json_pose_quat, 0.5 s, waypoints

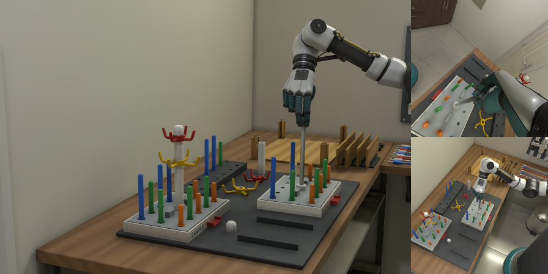R 612 -271 229, 0 0 -100, 31 95 0, 3, tips 15 38 124, 24 55 125, 6 56 126, -10 40 62, -21 40 56. Base. Camera 850 1311 541, 1 -98 -22, -100 -2 0
{"arm": {"position": [0.612, -0.271, 0.229], "rotation": [0.001, 0.154, 0.988, 0.000], "gripper": 0.003, "thumb": [0.015, 0.038, 0.124], "index": [0.024, 0.055, 0.125], "middle": [0.006, 0.056, 0.126], "ring": [-0.010, 0.040, 0.062], "little": [-0.021, 0.040, 0.056]}, "base": [0.000, 0.000, 0.000]}

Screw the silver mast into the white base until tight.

{"arm": {"position": [0.610, -0.271, 0.229], "rotation": [0.000, 0.509, 0.861, 0.000], "gripper": 0.000, "thumb": [0.017, 0.052, 0.119], "index": [0.022, 0.048, 0.123], "middle": [0.005, 0.047, 0.122], "ring": [-0.010, 0.041, 0.058], "little": [-0.021, 0.041, 0.052]}}
